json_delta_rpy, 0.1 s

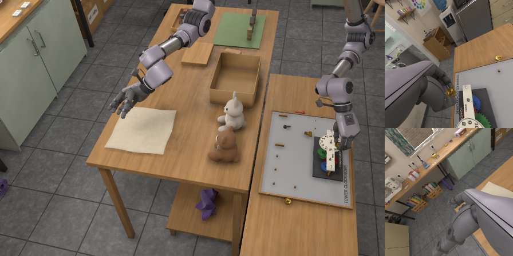R 774 -276 354, 87 -8 -49, -31 -86 -40, 96, tips 15 -12 123, 26 105 124, 5 106 125, -16 106 122, -40 102 103. L 354 443 174, 0 0 -100, -70 -72 0, 18, tips 14 -30 124, 22 -63 125, 5 -62 125, -12 -43 56, -28 -40 51. Base. Camera 1383 535 1305, -53 -41 -74, -55 83 -6

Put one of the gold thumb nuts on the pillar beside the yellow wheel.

{"left": {"position": {"x": -8.3, "y": -3.4, "z": 0.1}, "rotation": {"roll": 0.0, "pitch": 0.2, "yaw": 4.2}, "grip": 0.03}}
